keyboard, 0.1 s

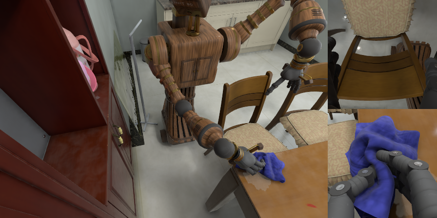R 397 697 300, 79 62 1, 12 -13 -98, 5, tips 0 -11 145, 23 1 145, 0 12 148, -23 12 143. L 600 564 636, 0 100 0, -98 0 -22, 126, tips 0 76 145, 23 -74 147, 0 -74 147, -23 -74 147. Camera 1524, -2 74 68, 100 3 0

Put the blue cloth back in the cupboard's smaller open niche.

R> a4 r8 s1 x5
